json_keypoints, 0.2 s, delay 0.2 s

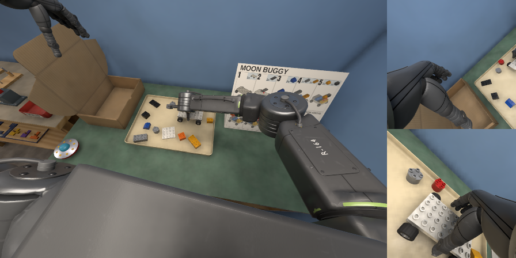R 531 133 42, 0 0 -100, 100 4 0, 79, tips 13 -7 104, 18 85 106, 3 86 106, -10 86 102, -23 84 88. L 399 406 408, 0 0 -100, -100 0 0, 81, tips 13 10 103, 18 -89 104, 3 -90 105, -11 -90 102, -24 -88 86. Camera 119 18 577, 50 12 -86, 23 -97 0
{"right": {"points": [531.0, 133.7, 161.6, 481.3, 131.1, 41.6, 580.6, 135.3, 41.6], "thumb": [12.5, -6.6, 104.3], "index": [17.7, 85.1, 105.6], "middle": [3.3, 85.6, 105.5], "ring": [-10.5, 86.0, 102.2], "little": [-23.1, 84.3, 87.7]}, "left": {"points": [399.5, 406.0, 528.0, 348.9, 405.7, 408.1, 449.5, 405.7, 407.8], "thumb": [12.7, 10.4, 103.3], "index": [17.7, -89.1, 104.2], "middle": [3.4, -89.6, 105.2], "ring": [-10.5, -90.1, 102.1], "little": [-23.6, -87.9, 85.7]}}

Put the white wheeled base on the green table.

{"right": {"points": [529.7, 132.3, 151.7, 480.6, 130.7, 31.5, 580.1, 134.9, 32.0], "thumb": [12.6, -6.7, 105.0], "index": [17.7, 85.4, 105.7], "middle": [3.3, 85.0, 105.5], "ring": [-10.5, 85.7, 102.2], "little": [-23.7, 84.7, 87.0]}, "left": {"points": [399.4, 405.8, 528.0, 348.8, 405.5, 408.1, 449.4, 405.6, 408.0]}}
